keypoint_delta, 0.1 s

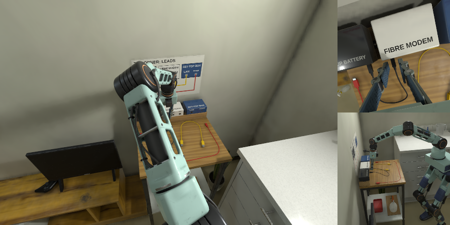R -12 612 730, -3 99 17, 98 -1 21, 28. Base. Camera 698, 0 63 78, 100 0 0

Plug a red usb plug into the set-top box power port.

R504481499500500499500500499
